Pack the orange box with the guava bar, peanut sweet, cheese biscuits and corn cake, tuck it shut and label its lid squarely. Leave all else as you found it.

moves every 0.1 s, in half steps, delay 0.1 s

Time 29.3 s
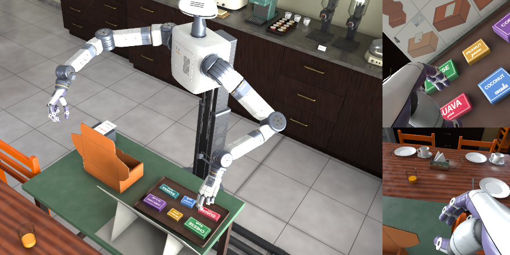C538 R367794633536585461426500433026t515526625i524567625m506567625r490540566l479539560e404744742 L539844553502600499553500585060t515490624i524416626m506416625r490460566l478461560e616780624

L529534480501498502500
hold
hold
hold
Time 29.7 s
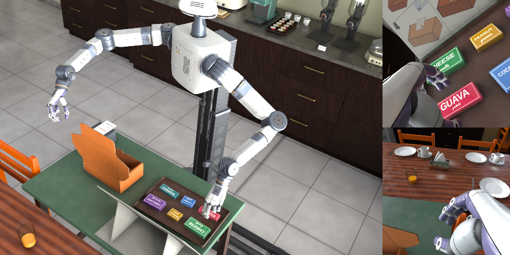C538 R367794633536585461426500433026t515526625i524567625m506567625r490540566l479539560e404744742 L545850549500600500552500586060t515490624i524416626m506416625r490460566l478461560e616779623

hold
L497514499t500490500i500509500m500509500
L496526499t500487500i500511500m500512500
L498530501t500488500i500511500m500512500
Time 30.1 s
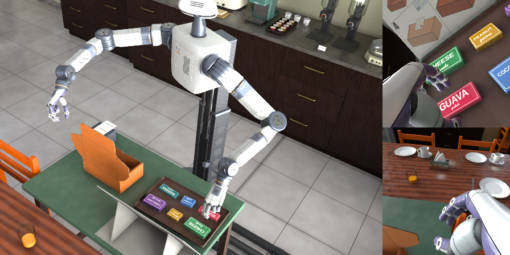C538 R367794633536585461426500433026t515526625i524567625m506567625r490540566l479539560e404744742 L544851549500600500552500586050t515485625i524421626m506421625r490460566l478461560e616779623

L498520501t500490500i500511500m500511500
L501512502t500497500i500506500m500505500
Lt500501500i500502500m500501500
Lt501494498i500503499m500501499r500500499l501500499
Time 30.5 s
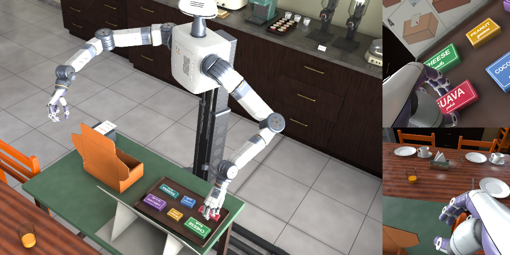C538 R367794633536585461426500433026t515526625i524567625m506567625r490540566l479539560e404744742 L544855549500600500552500586033t515478625i524430626m506430626r490460566l478461560e615781623

Lt501487497i499505498m500504498r500500497l501500497
Lt501485497i499507498m500506498
Lr500500497l501500497
Lt501485497i499508499m499507499r500500497l501500497
